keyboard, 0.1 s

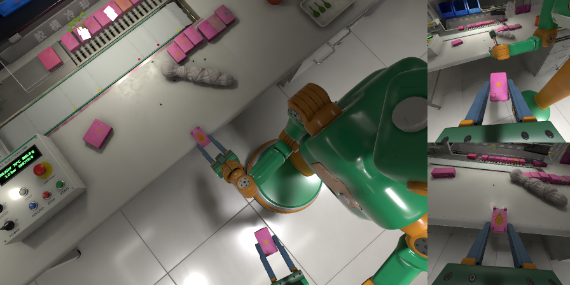R -39 989 165, -54 55 64, 77 0 64, 37. L 132 833 -134, -35 58 74, 91 0 42, 39. Camera 1004, -1 99 17, 100 1 0

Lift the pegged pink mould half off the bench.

R> z17 L> x10
